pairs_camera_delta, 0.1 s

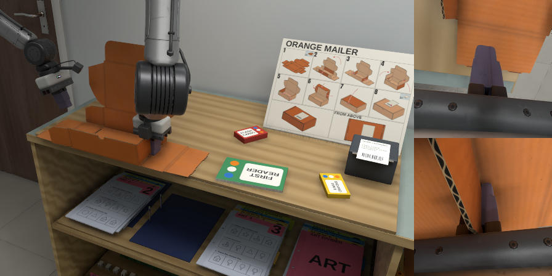R -154 30 1173, 0 87 50, 91 21 -35, 3. L -452 -108 1289, 32 90 30, -41 42 -81, 0. Base. Camera 1404, 2 -88 -47

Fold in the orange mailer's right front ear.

R: position x=+0 y=+1 z=+0 rotation rx=+0.5 ry=+0.0 rz=-0.1 grip=-3 | L: position x=+17 y=-5 z=+47 rotation rx=-0.8 ry=+0.7 rz=-1.6 grip=+1 | base forward=+0 left=+0 turn_left=+0.0
